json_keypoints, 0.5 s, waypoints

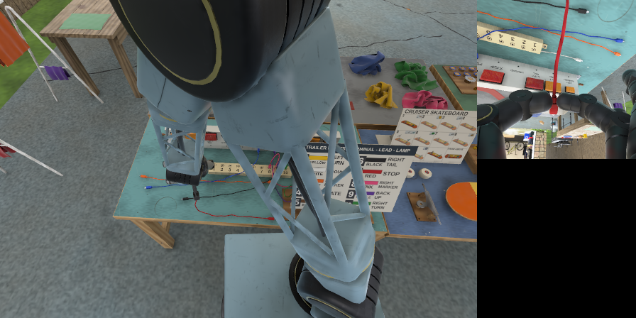R 451 361 1186, 51 13 -85, -20 98 3, 4, tips 0 -17 158, 30 94 177, 0 10 161, -30 94 176. Base. Head -2 57. Camera 11 201 1909, 55 -2 -83, -3 -100 0
{"arm": {"points": [389.2, 345.3, 1288.2, 453.4, 348.8, 1186.2, 448.6, 372.4, 1186.8], "thumb": [0.0, -17.1, 158.1], "index": [30.3, 94.1, 176.8], "middle": [0.0, 10.3, 160.9], "ring": [-30.3, 94.1, 176.3]}, "base": [0.0, 0.0, 0.000], "head": [-0.028, 0.988]}

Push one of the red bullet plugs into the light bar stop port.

{"arm": {"points": [390.2, 343.7, 1287.8, 454.5, 347.0, 1186.1, 450.9, 366.6, 1186.3], "thumb": [0.0, -12.1, 155.1], "index": [30.3, 94.6, 176.3], "middle": [0.0, 2.3, 155.8], "ring": [-30.3, 93.8, 176.2]}, "base": [0.1, 0.0, -0.001], "head": [-0.029, 0.987]}
